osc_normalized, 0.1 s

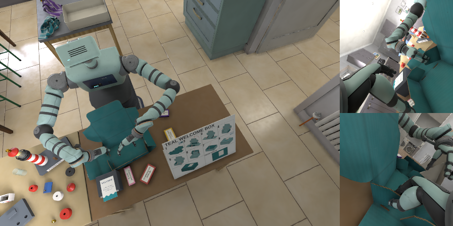R 557 -77 841, -17 1 -99, -11 99 3, 0, tips 14 32 104, 18 42 105, 4 44 105. L 615 71 931, 29 -29 -91, -30 88 -38, 81, tips 13 10 103, 18 -89 104, 3 -90 106. Base. Camera 943 258 1878, -44 10 -89, 29 95 -4

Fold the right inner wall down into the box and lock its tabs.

[0.024, 0.006, -0.022, -0.013, 0.021, -0.013, 1.00, 0.000, 0.000, 0.000, 0.000, 0.000, 0.000, 0.000, 0.000, 0.000, -0.049, 0.156, 0.019, -0.063, -0.022, -0.004, -1.00, 0.000, 0.000, 0.000, 0.000, 0.000, 0.000, 0.000, 0.000, 0.000, 0.000, 0.000, 0.000]
